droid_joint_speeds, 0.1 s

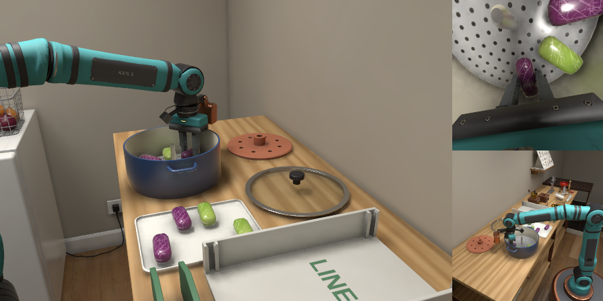R joints -5 2 103 0 75 -25, 668 57 909, 0 0 -100, -50 87 0, 30. Camera 192 -942 1381, 48 79 -39, 85 -53 -2

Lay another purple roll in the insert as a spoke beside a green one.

[0.00, 0.00, 0.00, 0.00, 0.00, 0.00, 0.74]
